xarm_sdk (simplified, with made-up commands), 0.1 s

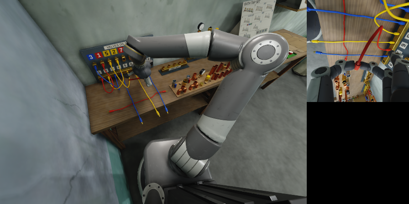R 534 141 191, 35 -11 -93, 89 37 29, 9, tips 0 -19 157, 30 95 177, 0 13 159, -30 97 176. Base. Camera 11 148 691, 56 -6 -83, -11 -99 0
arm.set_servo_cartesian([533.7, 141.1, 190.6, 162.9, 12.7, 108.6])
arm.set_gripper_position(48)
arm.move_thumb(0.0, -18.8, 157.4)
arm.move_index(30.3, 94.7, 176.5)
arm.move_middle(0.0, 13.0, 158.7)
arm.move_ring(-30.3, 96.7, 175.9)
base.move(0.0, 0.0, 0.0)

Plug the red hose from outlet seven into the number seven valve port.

arm.set_servo_cartesian([553.8, 152.7, 194.7, 160.9, 15.2, 122.1])
arm.set_gripper_position(0)
arm.move_thumb(0.0, -6.9, 150.5)
arm.move_index(30.3, 94.6, 176.6)
arm.move_middle(0.0, -4.6, 148.9)
arm.move_ring(-30.3, 96.4, 176.1)
base.move(0.1, 0.0, 0.0)
